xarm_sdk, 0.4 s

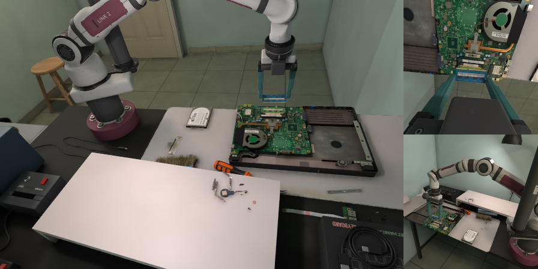R 143 524 90, -12 4 -99, -35 -94 0, 67. Camera 688 275 513, -72 2 -69, 17 98 -14
arm.set_servo_cartesian([143.3, 524.0, 89.7, 179.8, 7.3, -20.3])
arm.set_gripper_position(707)

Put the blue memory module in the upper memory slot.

arm.set_servo_cartesian([130.0, 529.8, 48.0, 179.7, 8.1, -22.1])
arm.set_gripper_position(602)
